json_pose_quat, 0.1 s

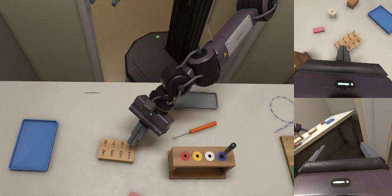R 337 -85 9, 87 45 -20, 37 -86 -34, 110. L 582 486 53, 70 12 -71, 17 -98 0, 1. Camera 715 679 721, -32 -37 -87, -81 59 5
{"right": {"position": [0.337, -0.085, 0.009], "rotation": [0.256, -0.774, -0.051, -0.577], "gripper": 0.110}, "left": {"position": [0.582, 0.486, 0.053], "rotation": [0.033, -0.920, -0.081, -0.382], "gripper": 0.001}}

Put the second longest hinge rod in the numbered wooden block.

{"right": {"rotation": [0.256, -0.773, -0.050, -0.578]}, "left": {"position": [0.581, 0.485, 0.049], "rotation": [0.032, -0.920, -0.080, -0.381], "gripper": 0.000}}
